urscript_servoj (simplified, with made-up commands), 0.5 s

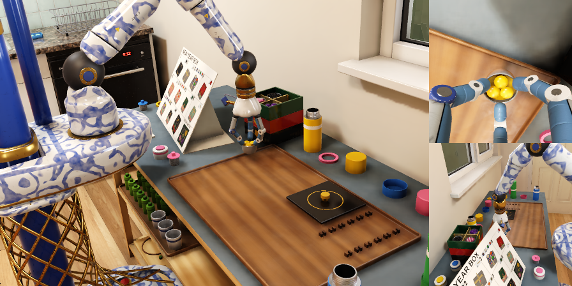R joints 1 46 -16 105 22 32 -21, 507 -109 78, 0 -1 -100, 98 -17 0, 36, tips 0 -24 146, 23 13 146, -23 13 147. Torso joints 555. Base. Camera -187 -1277 725, 40 81 -43, 88 -47 -8
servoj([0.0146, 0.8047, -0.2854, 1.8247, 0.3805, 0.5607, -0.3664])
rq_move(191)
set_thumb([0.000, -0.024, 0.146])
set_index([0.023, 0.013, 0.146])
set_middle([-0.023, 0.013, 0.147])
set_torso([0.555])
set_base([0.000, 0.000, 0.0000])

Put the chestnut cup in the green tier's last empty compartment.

servoj([-0.0235, 0.7506, -0.3275, 1.8106, 0.3673, 0.6369, -0.3620])
rq_move(218)
set_thumb([0.000, -0.014, 0.142])
set_index([0.009, 0.005, 0.140])
set_middle([-0.009, 0.005, 0.140])
